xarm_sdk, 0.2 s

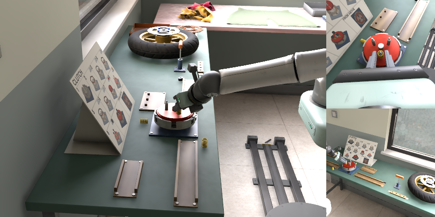R 598 135 92, 41 -62 -67, -83 -55 0, 23. Base. Camera 586 1380 700, 5 -90 -44, -100 -6 2
arm.set_servo_cartesian([597.7, 135.4, 91.8, -179.8, -48.2, -56.5])
arm.set_gripper_position(180)
base.move(0.0, 0.0, 0.0)

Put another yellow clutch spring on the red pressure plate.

arm.set_servo_cartesian([594.8, 138.0, 111.6, -180.7, -47.4, -55.1])
base.move(0.0, 0.2, 0.0)
